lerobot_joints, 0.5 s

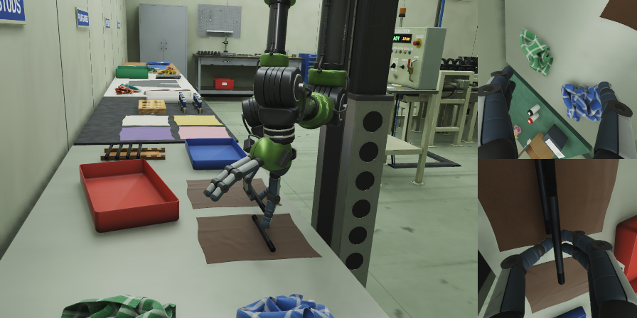R joints -68 10 81 22 -100 70, 241 193 898, 29 0 -96, 96 1 29, 8, tips 0 -13 144, 12 12 146, -12 12 146. L joints 52 -6 115 -3 -114 -33, 355 511 1003, 53 20 -82, -77 -28 -57, 126, tips 0 75 145, 12 -74 147, -12 -74 147. Torso joints 785. Base. Camera 523 1224 1316, -21 -94 -29, -98 21 4
{"right_j1.pos": -68.4, "right_j2.pos": 9.9, "right_j3.pos": 81.1, "right_j4.pos": 21.8, "right_j5.pos": -99.7, "right_j6.pos": 69.6, "right_grip.pos": 7, "right_thumb_x.pos": 0.0, "right_thumb_y.pos": -13.4, "right_thumb_z.pos": 144.0, "right_index_x.pos": 11.5, "right_index_y.pos": 12.1, "right_index_z.pos": 146.0, "right_middle_x.pos": -11.5, "right_middle_y.pos": 12.0, "right_middle_z.pos": 146.0, "left_j1.pos": 51.7, "left_j2.pos": -5.6, "left_j3.pos": 115.0, "left_j4.pos": -3.1, "left_j5.pos": -113.6, "left_j6.pos": -32.5, "left_grip.pos": 100, "left_thumb_x.pos": 0.0, "left_thumb_y.pos": 75.2, "left_thumb_z.pos": 145.4, "left_index_x.pos": 11.5, "left_index_y.pos": -74.1, "left_index_z.pos": 146.5, "left_middle_x.pos": -11.5, "left_middle_y.pos": -74.1, "left_middle_z.pos": 146.5, "t1.pos": 785.0, "forward.pos": 0.0, "left.pos": 0.0, "turn_left.pos": 0.0}

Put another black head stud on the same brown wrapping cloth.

{"right_j1.pos": -72.3, "right_j2.pos": 24.6, "right_j3.pos": 54.4, "right_j4.pos": 30.0, "right_j5.pos": -89.5, "right_j6.pos": 68.9, "right_grip.pos": 0, "right_thumb_x.pos": 0.0, "right_thumb_y.pos": 3.8, "right_thumb_z.pos": 136.0, "right_index_x.pos": 11.5, "right_index_y.pos": -4.7, "right_index_z.pos": 138.2, "right_middle_x.pos": -11.5, "right_middle_y.pos": -4.2, "right_middle_z.pos": 138.7, "left_j1.pos": 51.6, "left_j2.pos": -5.7, "left_j3.pos": 115.1, "left_j4.pos": -3.1, "left_j5.pos": -113.6, "left_j6.pos": -32.5, "left_grip.pos": 100, "left_thumb_x.pos": 0.0, "left_thumb_y.pos": 75.2, "left_thumb_z.pos": 145.4, "left_index_x.pos": 11.5, "left_index_y.pos": -74.1, "left_index_z.pos": 146.5, "left_middle_x.pos": -11.5, "left_middle_y.pos": -74.1, "left_middle_z.pos": 146.5, "t1.pos": 785.1, "forward.pos": 0.0, "left.pos": 0.0, "turn_left.pos": 0.0}
